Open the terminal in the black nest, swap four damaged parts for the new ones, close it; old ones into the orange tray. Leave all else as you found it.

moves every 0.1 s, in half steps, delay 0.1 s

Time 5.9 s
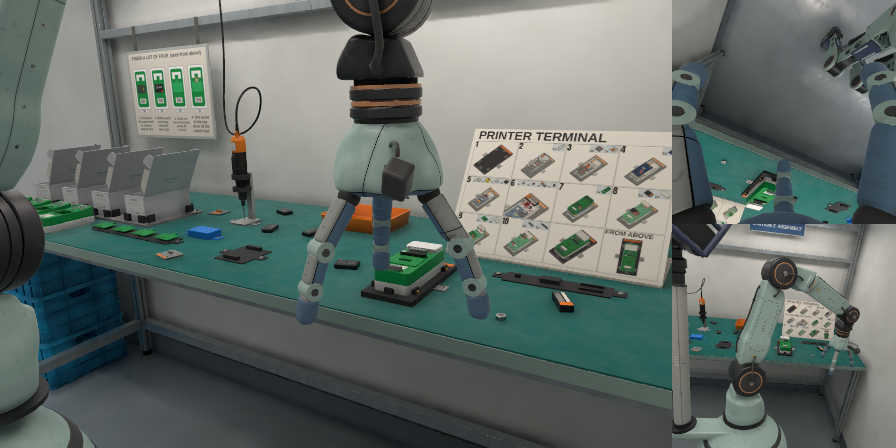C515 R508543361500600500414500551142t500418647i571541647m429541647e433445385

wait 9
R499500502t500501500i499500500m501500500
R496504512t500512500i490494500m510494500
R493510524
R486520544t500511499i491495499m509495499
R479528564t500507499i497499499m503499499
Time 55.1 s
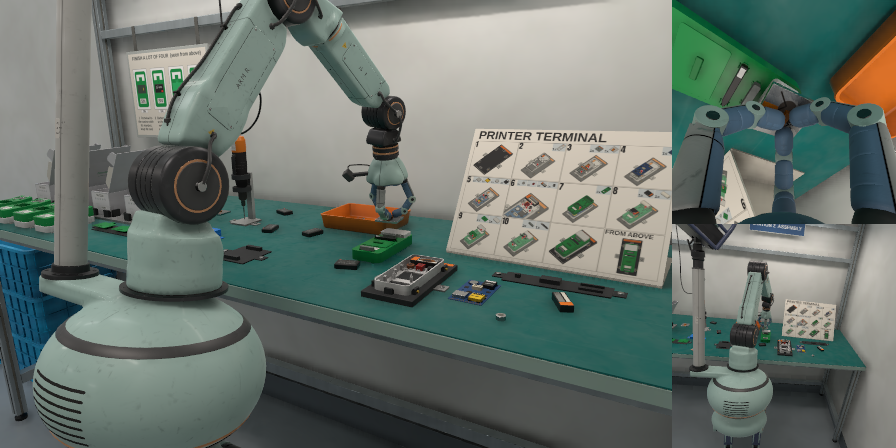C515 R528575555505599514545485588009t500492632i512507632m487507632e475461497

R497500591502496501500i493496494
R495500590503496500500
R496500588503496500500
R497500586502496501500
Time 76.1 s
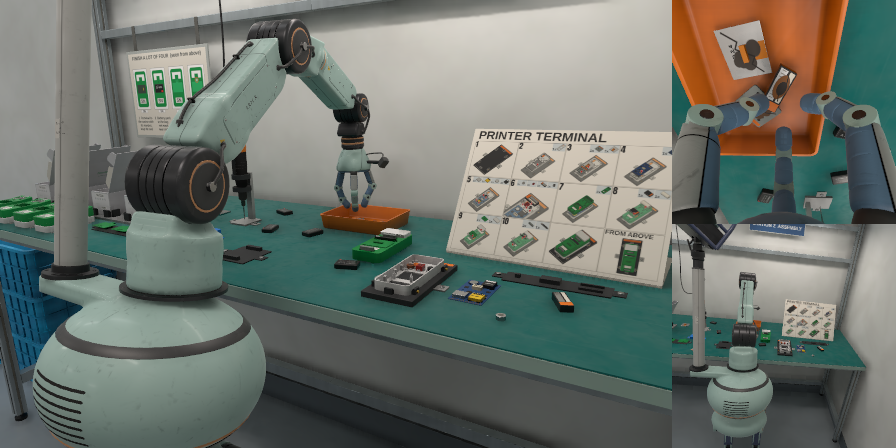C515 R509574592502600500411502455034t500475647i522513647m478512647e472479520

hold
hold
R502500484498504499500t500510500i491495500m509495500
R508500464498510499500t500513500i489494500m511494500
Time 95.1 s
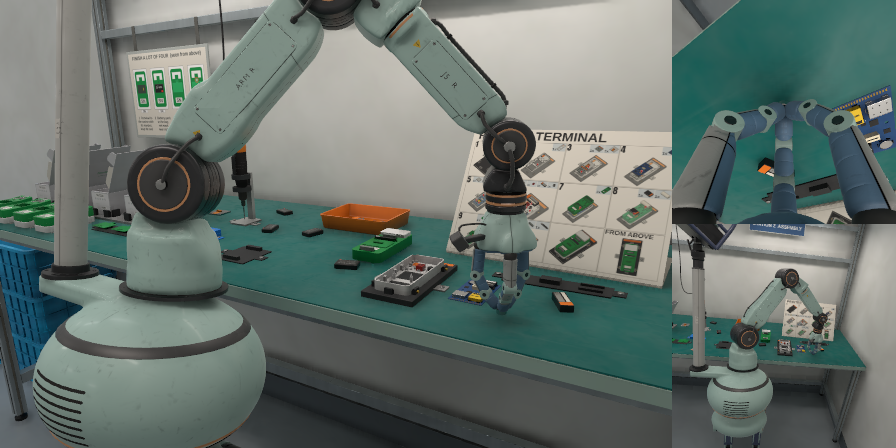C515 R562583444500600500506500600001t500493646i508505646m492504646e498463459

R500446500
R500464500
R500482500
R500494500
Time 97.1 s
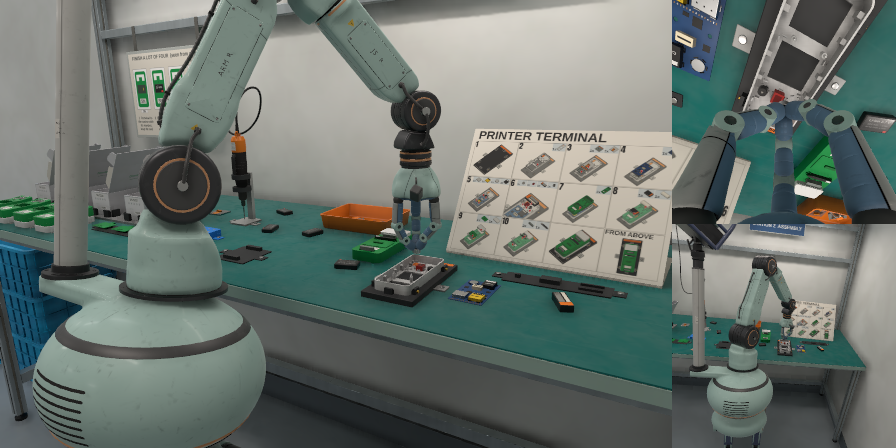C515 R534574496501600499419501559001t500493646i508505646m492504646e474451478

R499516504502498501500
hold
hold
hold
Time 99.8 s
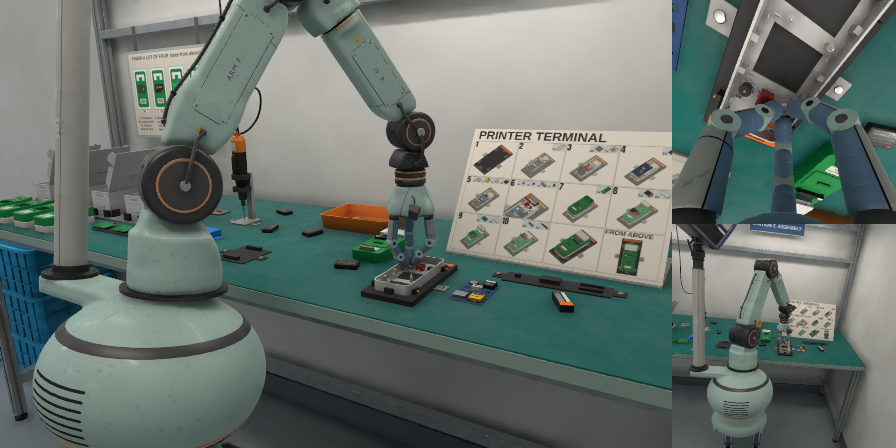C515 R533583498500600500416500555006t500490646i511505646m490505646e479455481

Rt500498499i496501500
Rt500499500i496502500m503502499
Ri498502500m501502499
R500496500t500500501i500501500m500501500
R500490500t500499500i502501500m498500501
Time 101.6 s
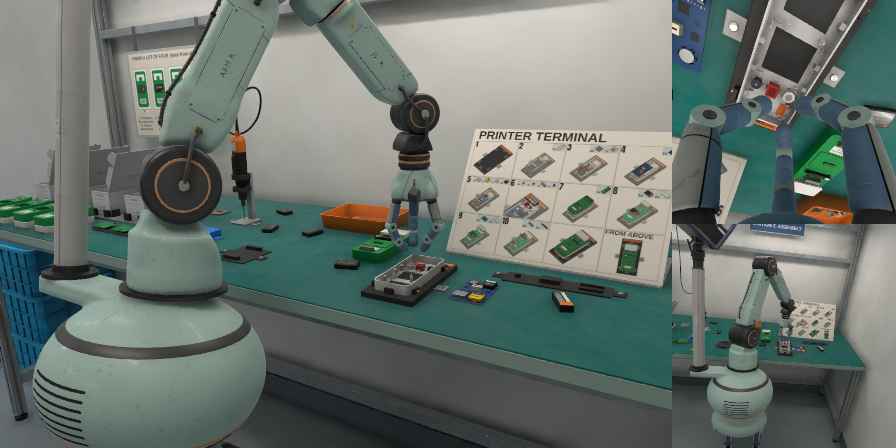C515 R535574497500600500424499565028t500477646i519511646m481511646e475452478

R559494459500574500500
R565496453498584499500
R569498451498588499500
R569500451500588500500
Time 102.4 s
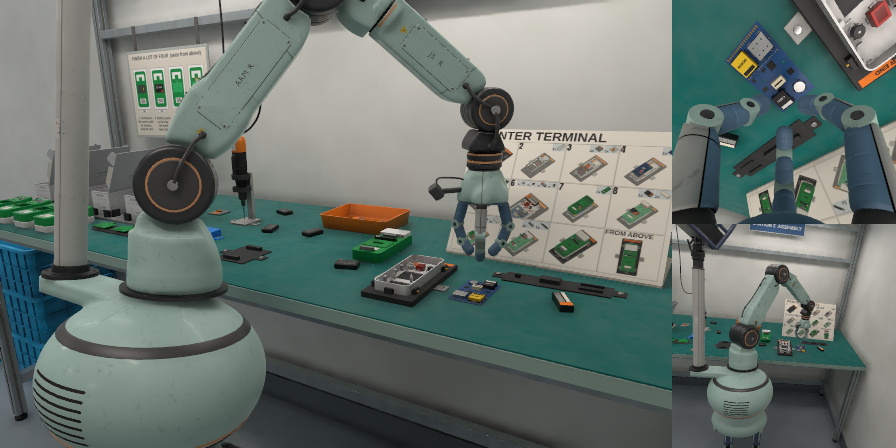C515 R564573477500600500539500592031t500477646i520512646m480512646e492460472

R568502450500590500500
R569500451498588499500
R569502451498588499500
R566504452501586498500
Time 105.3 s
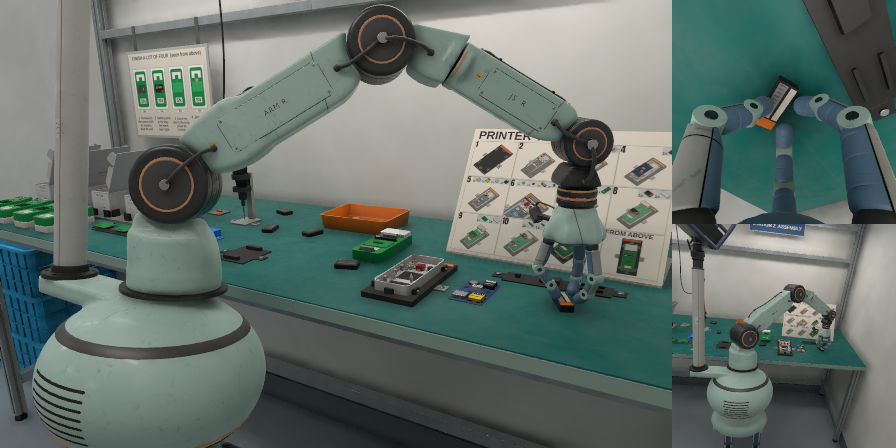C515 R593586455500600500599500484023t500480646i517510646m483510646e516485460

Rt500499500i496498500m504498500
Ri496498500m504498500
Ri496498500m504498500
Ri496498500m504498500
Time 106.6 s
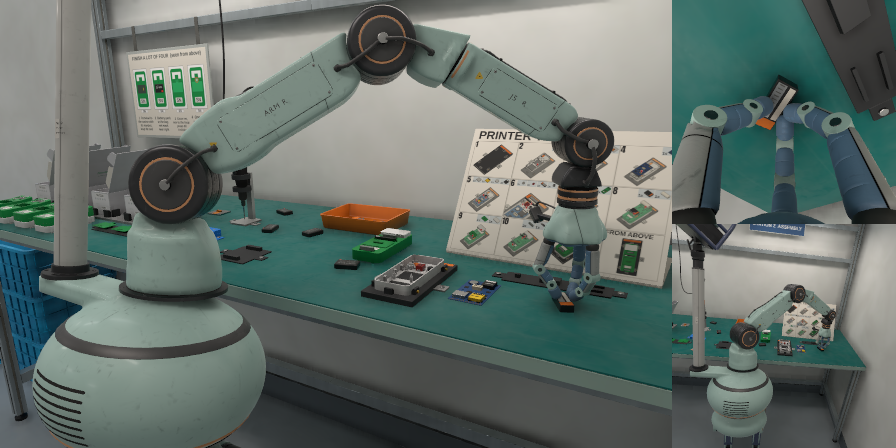C515 R594586455500600500599500484008t500480646i505505646m494505646e516485460

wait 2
R500500500
R500494500
R500482500
R500470500
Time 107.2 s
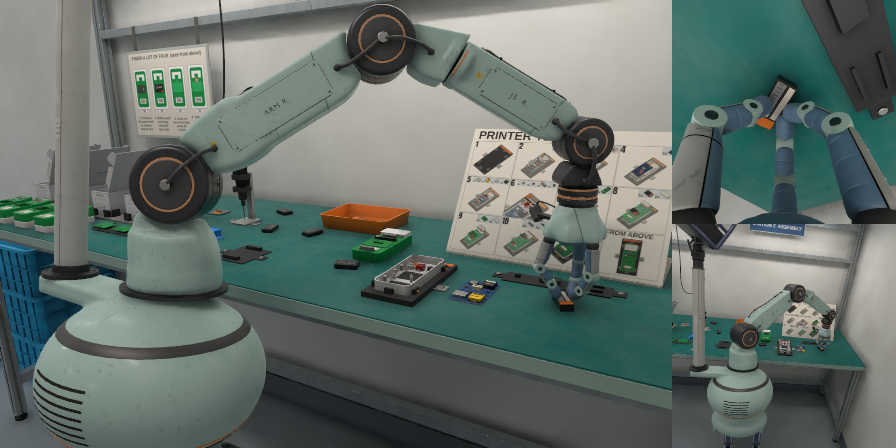C515 R594585455500600500599500484008t500479647i506504646m494505645e516485460

R500452500
R498440499502498501500
R501446498
R500464500m510493494
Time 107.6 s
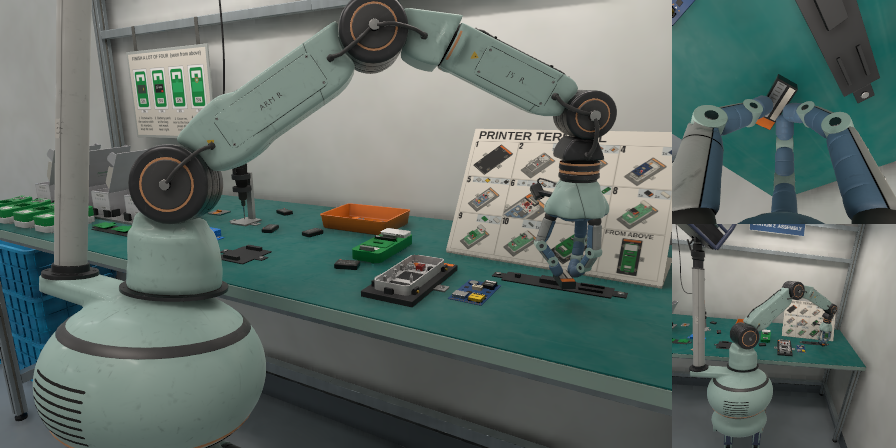C515 R594574455500600500599500485008t500479647i506504646m494504645e513480460

R500482500
hold
hold
hold
R493500507500508500500
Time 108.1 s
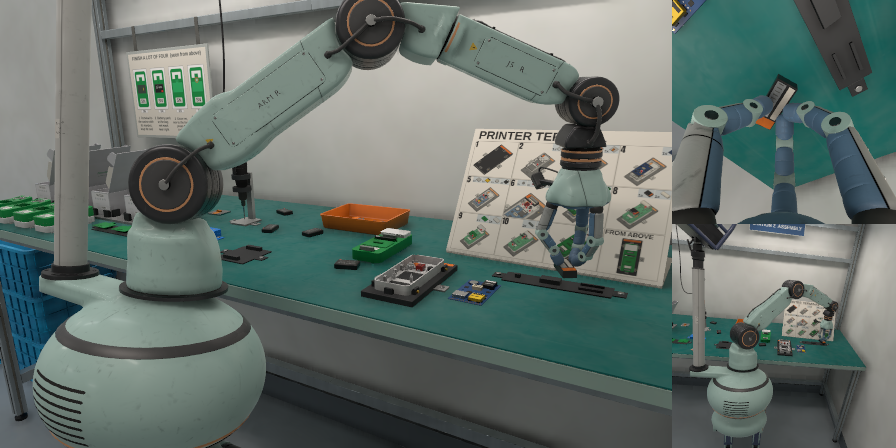C515 R594570455500600501599500485007t500479647i506504646m494504646e512479460

R482500514500518500500
R470500525500532500500
R460500533500544500500
R448498542500556500500
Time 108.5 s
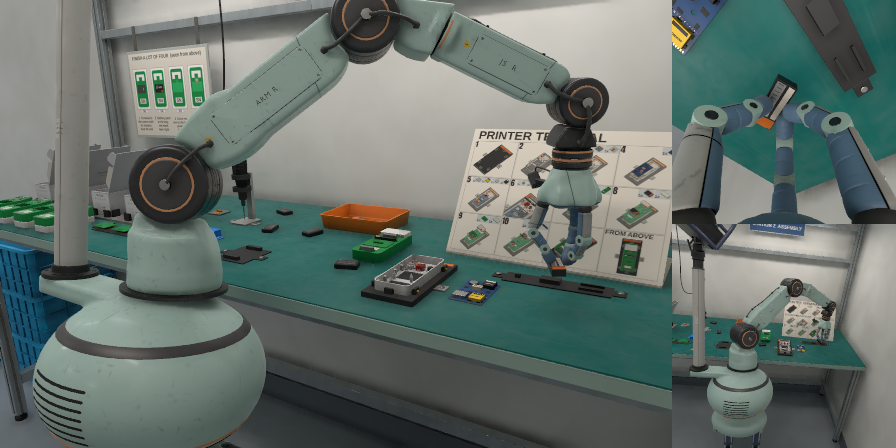C515 R590571458500600500596500472008t500479647i506504646m494504646e509476462

R441498549500564500500
R437498551499566502500
R437500551500566503500
R438500549502568501500
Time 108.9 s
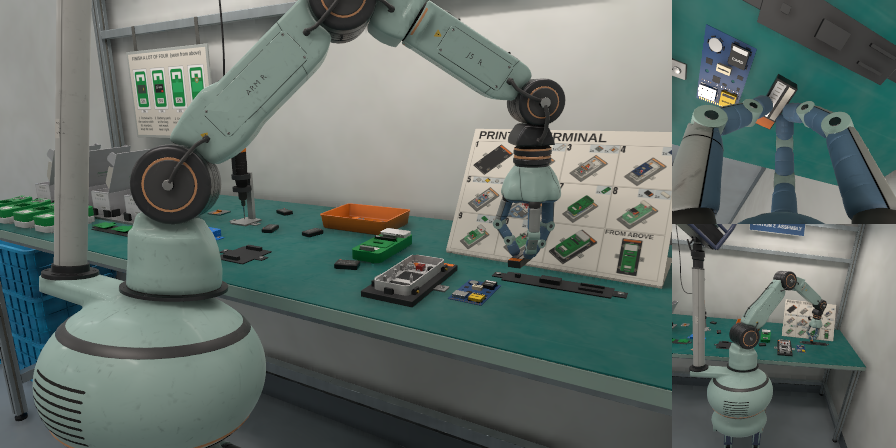C515 R577570468500600500573500432008t500479647i506504646m494504646e501467468

R438498549500568500500
R437498551500566500500
R437500551502566501500
R438500549502568501500
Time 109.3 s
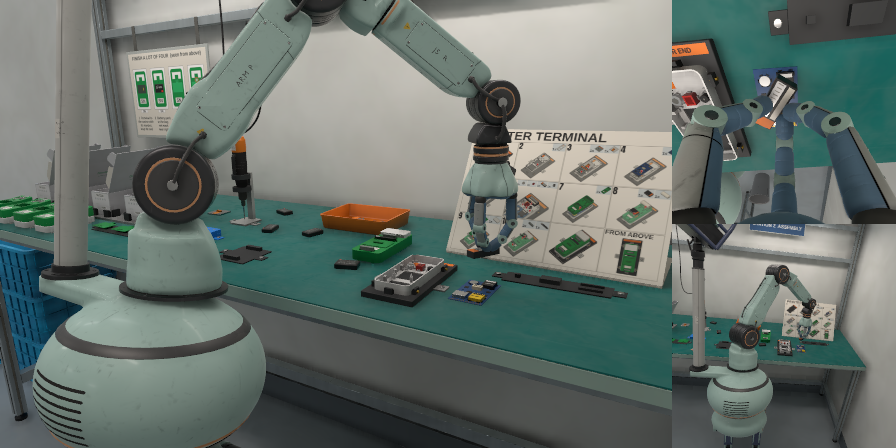C515 R563570479501600500530500405008t500479647i506504646m494504646e491460472

R440500550500568503500
R440502550500568503500
R438506549500566500500
R444512544500558500500
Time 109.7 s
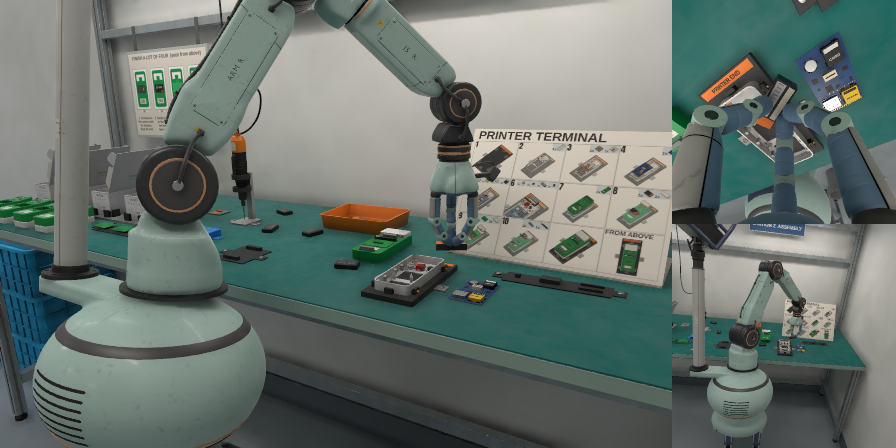C515 R550571490500600500479500402008t500479647i506504646m494504646e482455476

R454518536502550501500
R474524523502532501500
R487526511502514501500
R496516502
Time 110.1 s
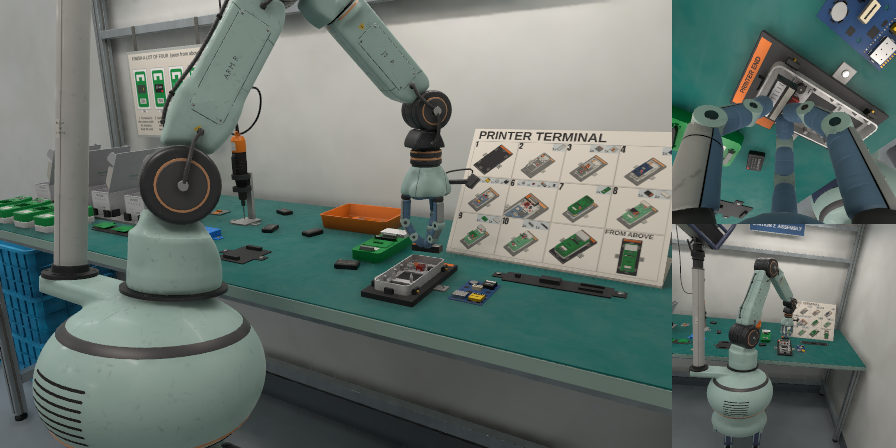C515 R540574498500600500446500416008t500479647i506504646m494504646e478454479

hold
R500500500500500500500
hold
hold
hold
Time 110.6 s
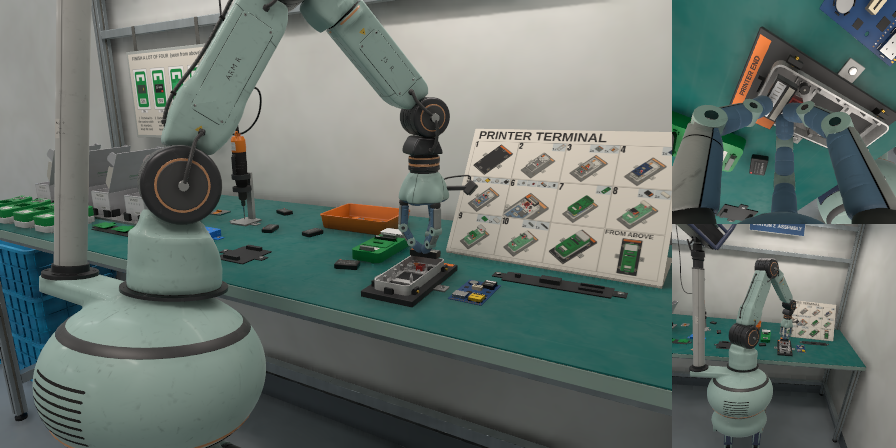C515 R539577498500600500444500417008t500479647i506504646m494504646e479454479

R501504498
R501508498503500500500
R501510498
R501510498503498500500
R498510499
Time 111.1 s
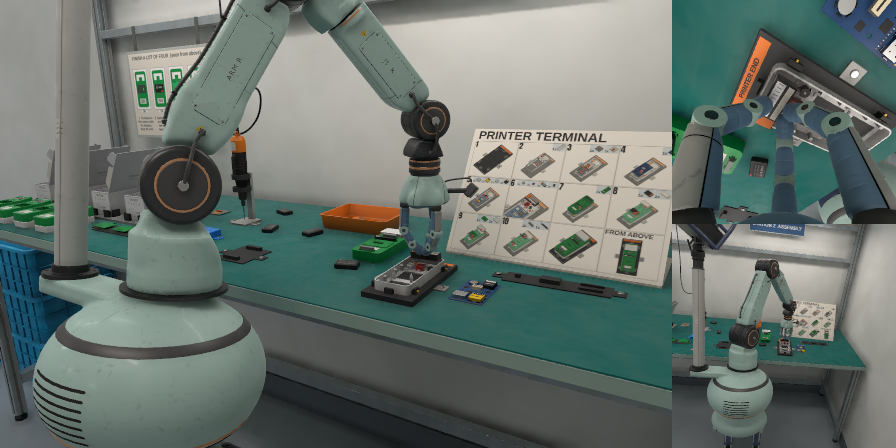C515 R539578498500600502444501417008t500479647i506504646m494504646e480455479

R498510499501500498500
R500512500
R500512500
R500510500
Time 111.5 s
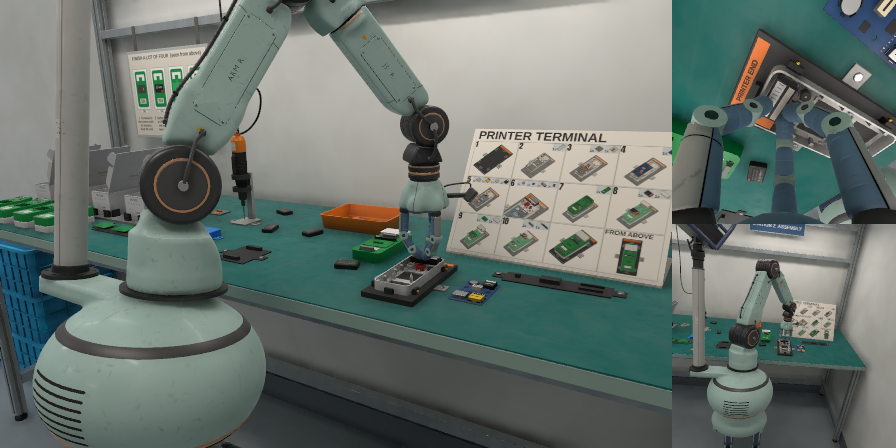C515 R539580498501600503445503417008t500479647i506504646m494504646e481455480

R500508500
hold
R500500500
hold
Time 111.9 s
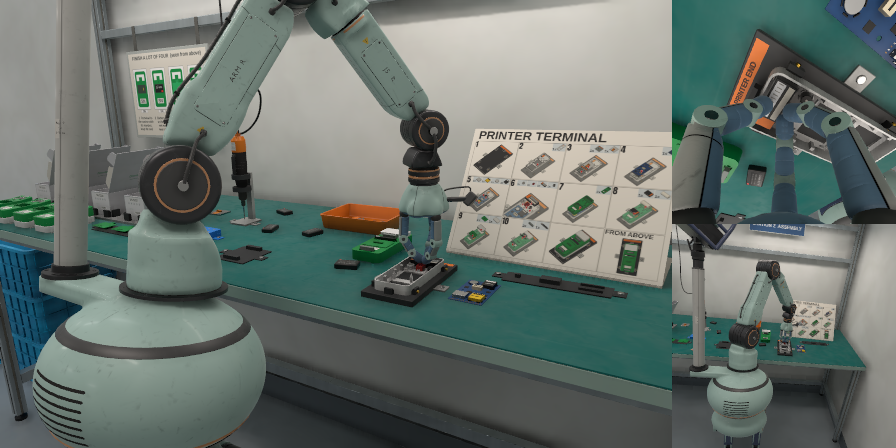C515 R539582498501600503445503417008t500479647i506504646m494504646e482456480

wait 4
Rt500499499i500499499m499500500
Rt500497499i503501500m497501500
Rt500496499i503501500
Rt500496499i503502500m496502500
Rt500495500i504502501m496502501
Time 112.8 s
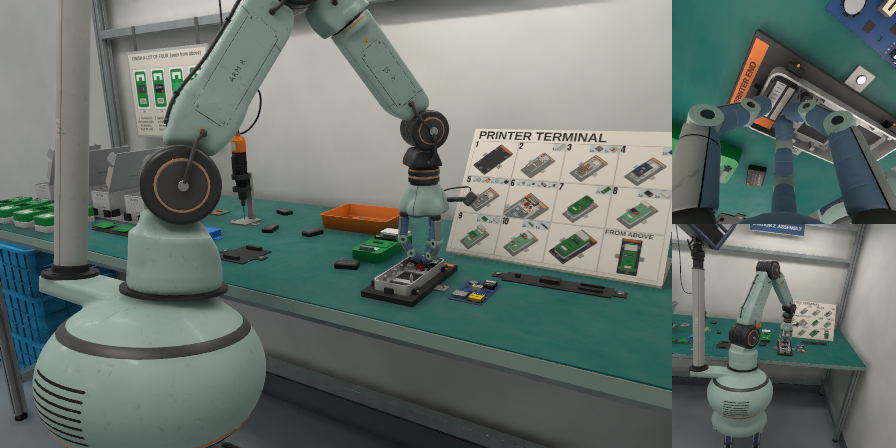C515 R539582498501600503444503417011t500477645i508505646m492505646e482456480

Rt500493501
Rt500491502
Rt500489503i502501501
hold
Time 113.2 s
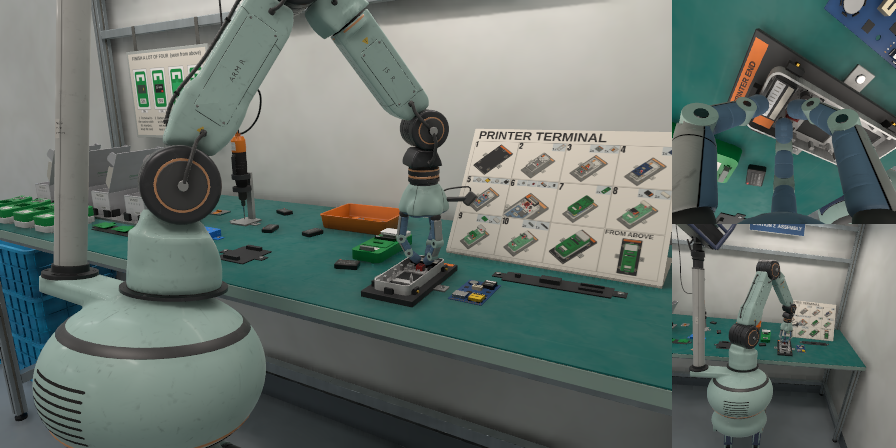C515 R539582498501600503444503417018t500475645i511506647m489507646e482456480

hold
Rt500491503
Rt500492503i500500499
Rt500501501i510506499m490506500
R503498502t500501502
R503492502t500501502
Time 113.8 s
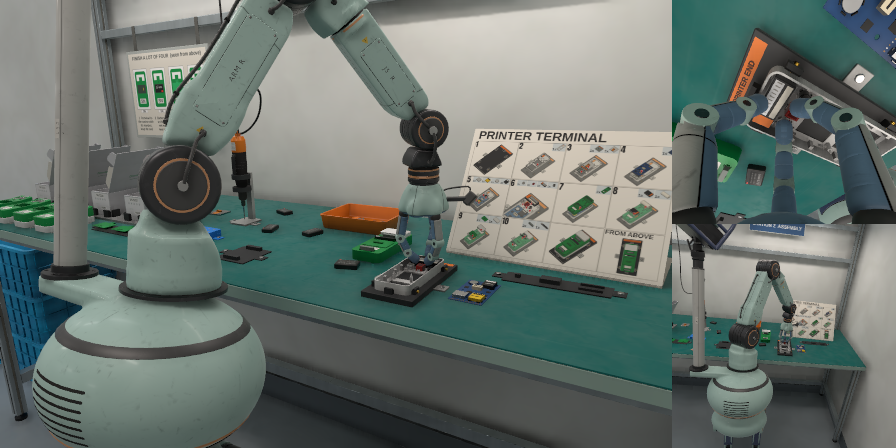C515 R539582498501600503444503417024t500475646i516509646m485509646e481456480

R502484501
R500478500
R498478499
R500480500t500500499
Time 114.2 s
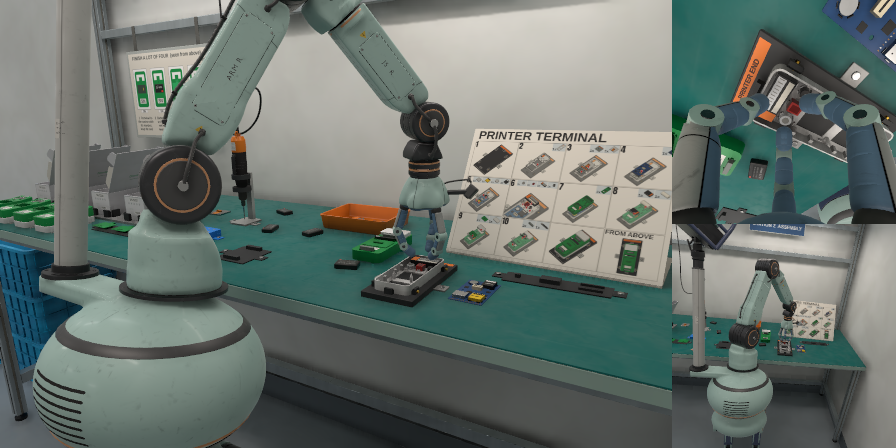C515 R539579498501600503444503417034t500475647i522513646m479512646e480455479

R500488500
R500496500
hold
hold
Rt500499500
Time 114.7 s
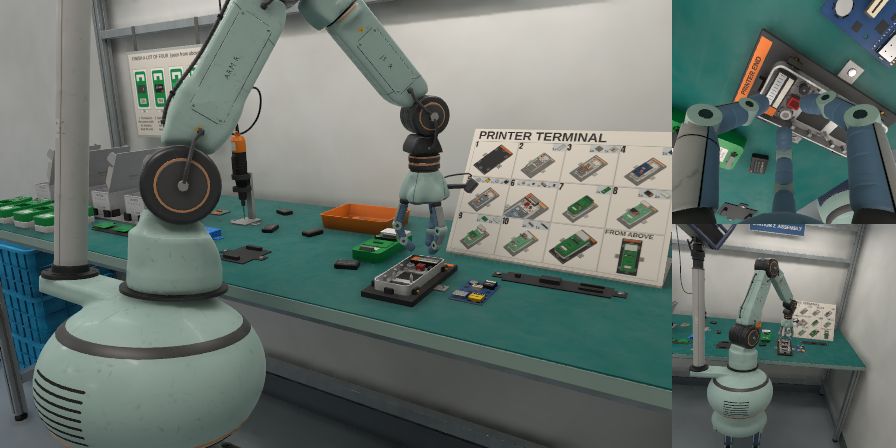C515 R539576498501600503444503417034t500475646i522513646m478513646e478454479

Rt500491503i507504503m493504503
Rt500474505i523513505m477513505
Rt500457503i539522503m461523503
Rt500456499i541524498m458524498
Rt500467495i530517495m470517495
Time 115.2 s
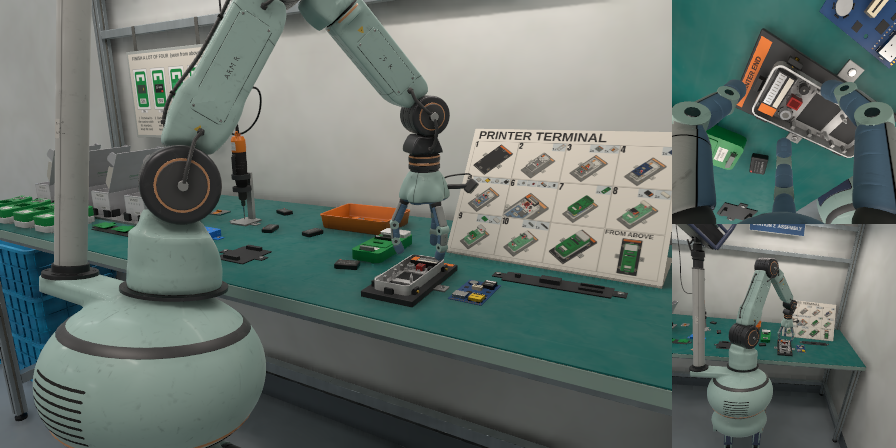C515 R539576498501600503444503417097t500443652i549528652m451528652e478454479

Rt500482495
Rt500492497
hold
Rt500500501
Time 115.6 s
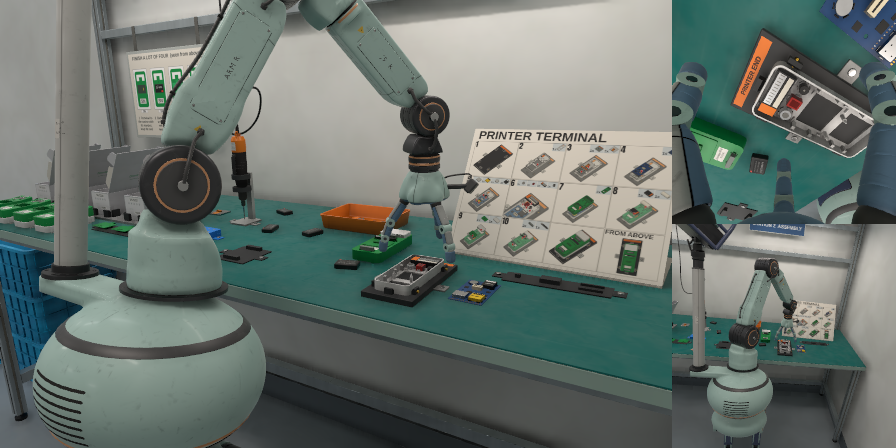C515 R539576498501600503444503417142t500418646i571540647m430540647e478454479

R497498500t500507501i495497500m504498500
R488494504500492500500t500514500i490494500m510494500
R476490510500482500500t500511500i490494500
R453488518500466500500t500509499i491495499m509495499
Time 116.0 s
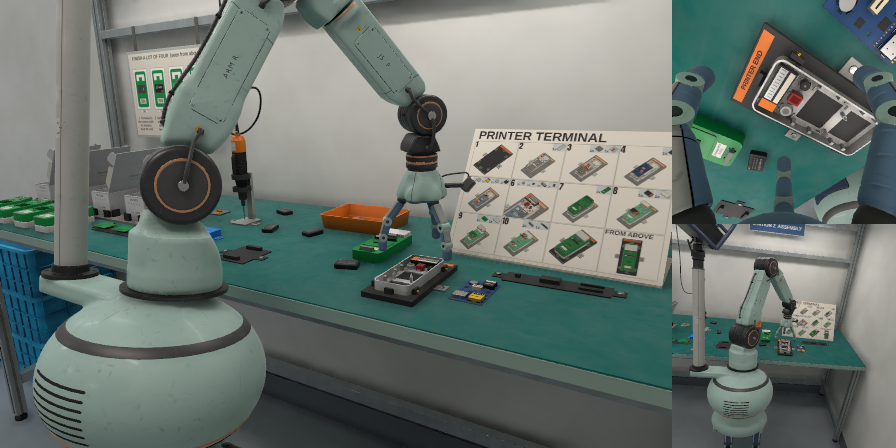C515 R537575499501600503448503415130t500427647i564536647m436537648e477453478

R428490525498450499500t500506499i491495499m508495499
R409494531498438499500t500506500i490495500m509495500
R396496536500428500500t500505500i489494500m510494500
R393498537500424500500t500507500i489494500m510494500
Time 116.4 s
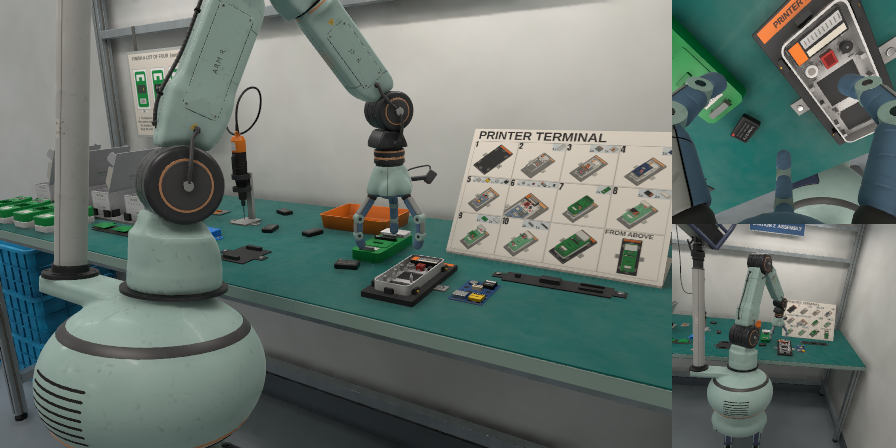C515 R520573504501600502487502401109t500435647i553530646m447531647e467448478

R393500537498424499500t500507500i490494500m510495500
R392500538500422500500t500508500i489494499m510494500
R392498538499424502500t500508500i489494495m510494497
R392498538499424502500t500509500i490494491m510494493
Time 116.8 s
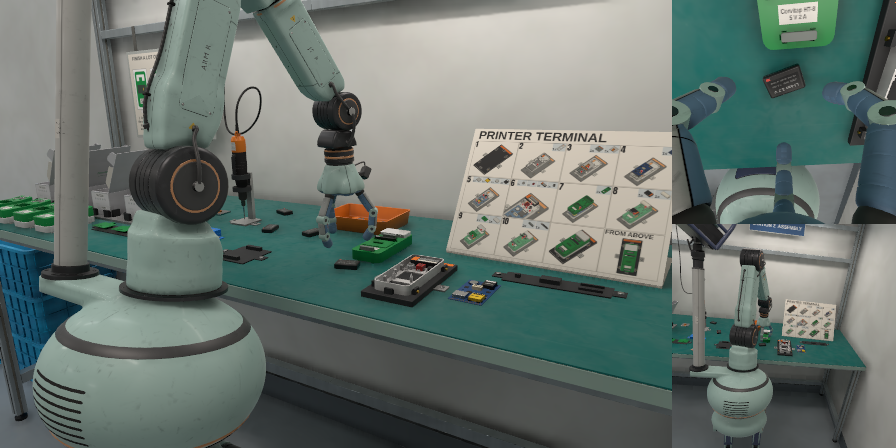C515 R497573512501600502544501410084t500444647i540523646m458524647e455444475

R390500537499424502500t500509500i489493488m510494489
R392500538499424502500t500510498i490494491m510494489
R392498538500424503500t500512492i490495494m510495492
R389498539500424503500t500512489i491495498m509495496
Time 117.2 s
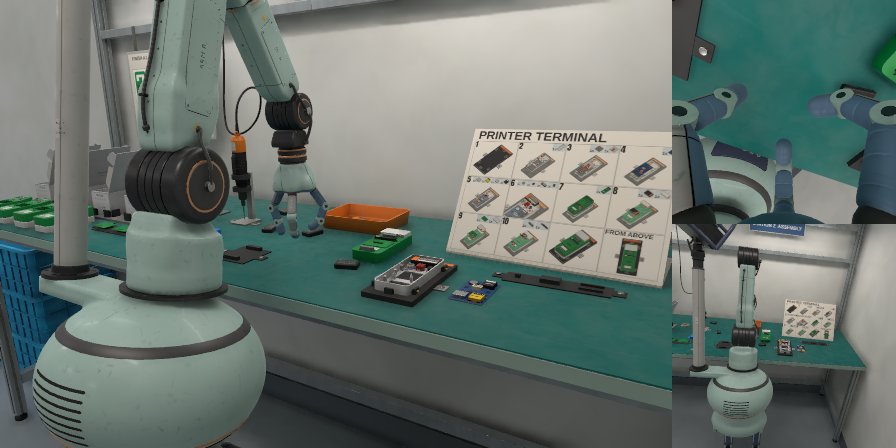C515 R473573520502600500587499450056t500456646i526515634m472516635e448442472

R391500540500424503500t500512488i489494499m508495498
R391500540499424502500t500510493i496497500m510494500
R390500537499424502500t500508497i495497500m504497500
R390500537500424503500t500506499i497498500m504498500
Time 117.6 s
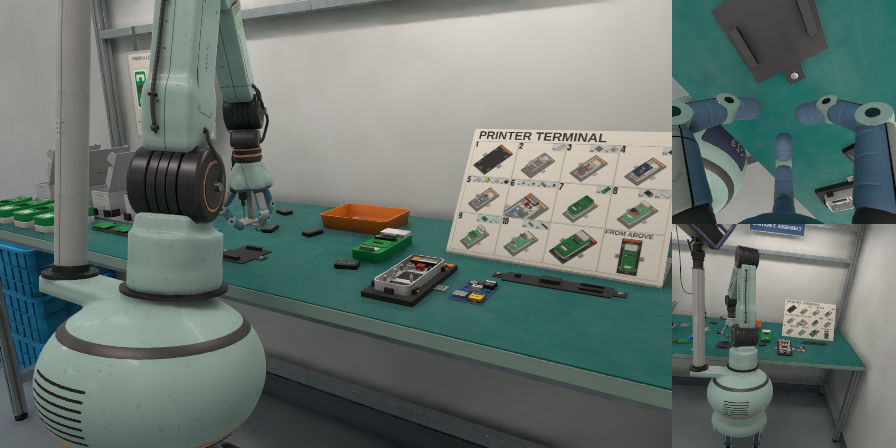C515 R449572528502600500600498506031t500471633i517510633m482510633e446442473

R389500539499424504500t500505500m503499500
R388500540498422503500t500505500m503499500
R391500540499424502500t500507500
R392500538500424503500
